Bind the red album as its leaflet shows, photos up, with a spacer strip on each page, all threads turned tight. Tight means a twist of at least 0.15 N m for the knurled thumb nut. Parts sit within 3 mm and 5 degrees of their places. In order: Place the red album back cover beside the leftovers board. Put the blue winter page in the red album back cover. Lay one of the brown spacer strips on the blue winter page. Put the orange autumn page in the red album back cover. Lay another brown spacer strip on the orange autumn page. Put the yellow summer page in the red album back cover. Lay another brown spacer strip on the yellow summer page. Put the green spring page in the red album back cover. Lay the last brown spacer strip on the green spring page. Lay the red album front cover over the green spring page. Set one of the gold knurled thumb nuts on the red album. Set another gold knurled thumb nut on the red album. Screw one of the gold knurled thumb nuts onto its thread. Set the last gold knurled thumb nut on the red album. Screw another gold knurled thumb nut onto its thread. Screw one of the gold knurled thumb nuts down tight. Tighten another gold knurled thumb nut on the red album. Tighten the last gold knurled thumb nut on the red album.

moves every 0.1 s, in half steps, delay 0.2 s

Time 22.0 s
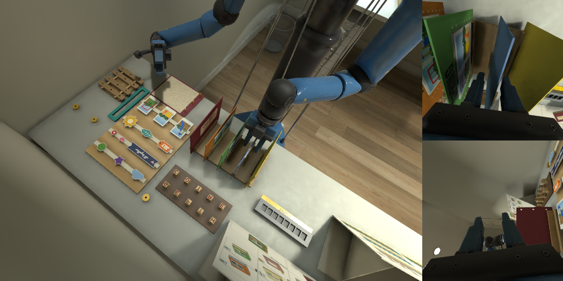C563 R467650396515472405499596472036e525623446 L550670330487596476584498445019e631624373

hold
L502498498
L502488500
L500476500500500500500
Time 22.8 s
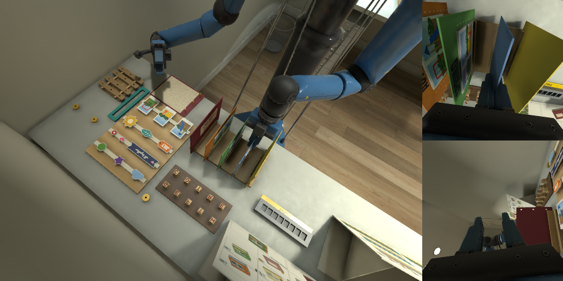C563 R467650396515472405499596472036e525623446 L550664330486596477584499445006e630624373

L509436493511500518500
L519426485523500534500
L532416479524500536500
L541414474519500530500
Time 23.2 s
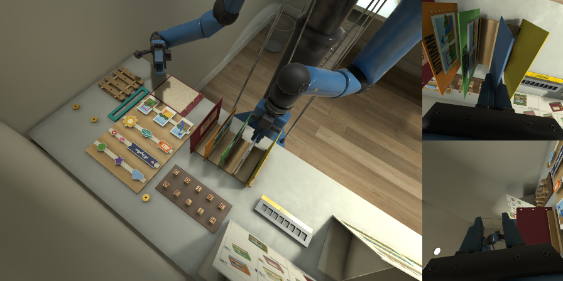C563 R467650396515472405499596472036e525623446 L551651330477596483583510445006e631624375

L534424477511498518500
L517440485509494510500
L483462493521482510500
L451476502534468514500
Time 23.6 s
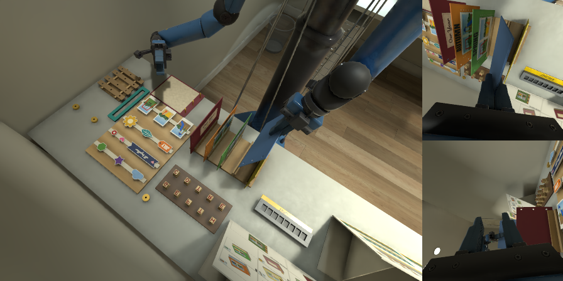C563 R467650396515472405499596472036e525623446 L559633325459591494579533449006e627624376

L415476512546464514500
L389472522557464513500
L379470531561468508500
L378470539565474501500
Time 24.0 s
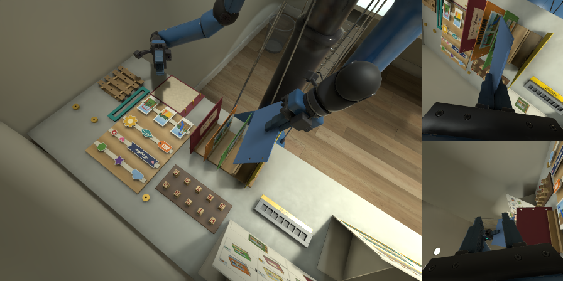C563 R467650396515472405499596472036e525623446 L548628325451587506584548475006e621625368

L380472549567478489500
L387478558566478479500
L400486565564478470500
L416496565561478461500
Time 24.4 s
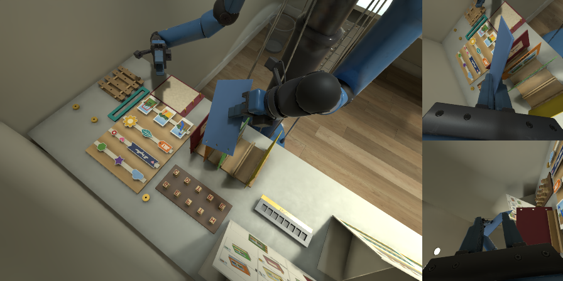C563 R467650396515472405499596472036e525623446 L519621335449577539586546522006e599620352

L431508562557478453500
L444520560553478448500
L456530556548478443500
L467538551544478440500
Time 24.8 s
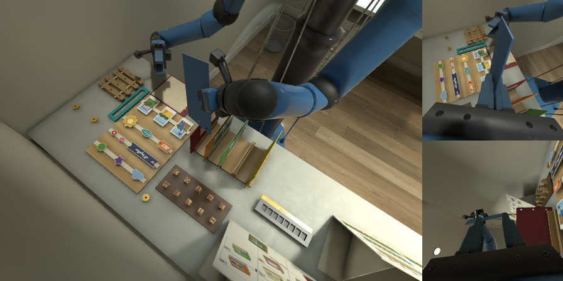C563 R467650396515472405499596472036e525623446 L503621347461569562588508547006e587615348

L476544549541478438500
L484548546537480435500
L491548543535482435500
L495548542535484433500
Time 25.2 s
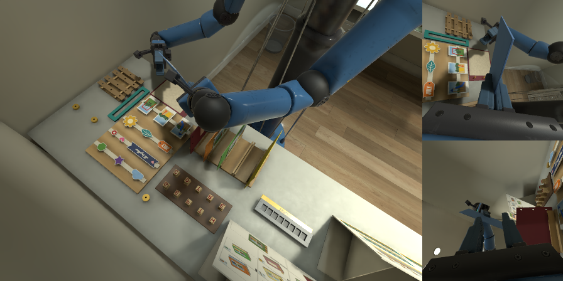C563 R467650396515472405499596472036e525623446 L494630360480556581566447553006e576609347

L497542542535486435500
L495532540532486438500
L497518532525490449500
L498508524518494464500
